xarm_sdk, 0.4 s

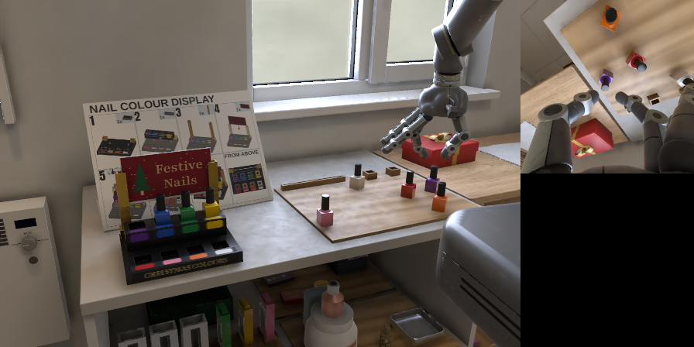R 734 -219 922, 12 -6 -99, 39 92 0, 28, tips 0 -27 176, 30 125 157, 0 25 178, -30 123 158. Camera -232 450 1260, 92 -20 -34, -21 -98 -1
arm.set_servo_cartesian([733.9, -218.5, 921.5, -179.7, 7.8, 157.3])
arm.set_gripper_position(157)
arm.move_thumb(0.0, -26.7, 175.7)
arm.move_index(30.3, 124.9, 156.8)
arm.move_middle(0.0, 24.7, 178.0)
arm.move_ring(-30.3, 123.4, 158.2)

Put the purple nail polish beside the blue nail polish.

arm.set_servo_cartesian([736.6, -224.4, 908.4, -179.6, 8.3, 157.5])
arm.set_gripper_position(158)
arm.move_thumb(0.0, -26.9, 175.7)
arm.move_index(30.3, 124.9, 157.0)
arm.move_middle(0.0, 24.6, 178.1)
arm.move_ring(-30.3, 125.5, 156.7)
